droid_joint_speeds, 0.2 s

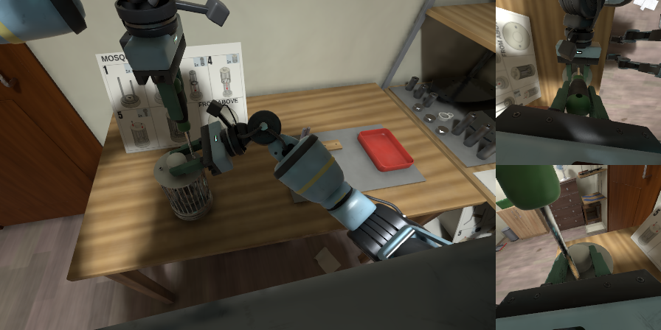R joints 60 11 -37 89 -94 63 -52, 512 75 946, 1 95 -31, 100 -2 -1, 40. L joints 130 15 -90 83 -74 96 -33, 509 36 1096, 0 -1 -100, -98 19 0, 33. Torso joints 435. Base. Head -12 52. Camera 172 -15 1338, 60 -13 -79, -21 -98 0

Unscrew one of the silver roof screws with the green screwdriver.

[0.01, 0.00, 0.00, 0.00, 0.00, 0.00, 0.00, 0.99, -0.04, -0.02, 0.05, -0.06, -0.03, 0.06, -2.10, 1.00, -0.001, 0.000, 0.000, 0.00, 0.00, 0.00]
